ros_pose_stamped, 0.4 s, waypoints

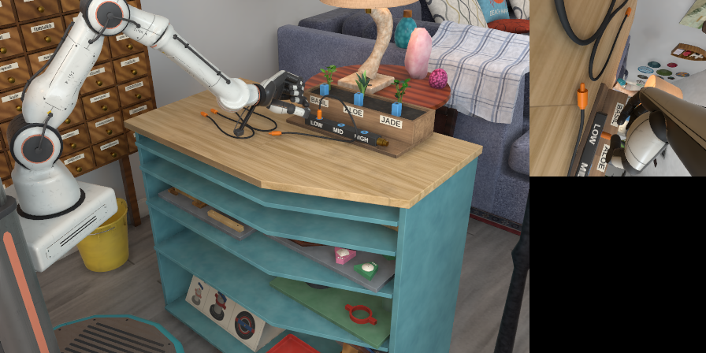R 704 -474 75, 43 -82 -37, 89 44 6, 12, tips 25 43 155, 25 91 157, 9 61 105, -14 57 94, -30 56 84. Camera -820 -1060 738, 78 39 -48, 42 -91 -5
pose: {position: {x: 0.7037, y: -0.4740, z: 0.0752}, orientation: {x: 0.452, y: 0.695, z: -0.273, w: 0.488}}
gripper: {position: 0.0119}
thumb: {thumb_x: 0.0247, thumb_y: 0.0430, thumb_z: 0.1546}
index: {index_x: 0.0247, index_y: 0.0910, index_z: 0.1571}
middle: {middle_x: 0.0088, middle_y: 0.0613, middle_z: 0.1053}
ring: {ring_x: -0.0143, ring_y: 0.0573, ring_z: 0.0936}
little: {little_x: -0.0303, little_y: 0.0555, little_z: 0.0842}

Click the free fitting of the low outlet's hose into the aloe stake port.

pose: {position: {x: 0.6821, y: -0.4471, z: 0.0947}, orientation: {x: 0.506, y: 0.710, z: -0.144, w: 0.469}}
gripper: {position: 0.0134}
thumb: {thumb_x: 0.0248, thumb_y: 0.0428, thumb_z: 0.1546}
index: {index_x: 0.0247, index_y: 0.0907, index_z: 0.1570}
middle: {middle_x: 0.0091, middle_y: 0.0614, middle_z: 0.1046}
ring: {ring_x: -0.0144, ring_y: 0.0576, ring_z: 0.0935}
little: {little_x: -0.0297, little_y: 0.0551, little_z: 0.0845}
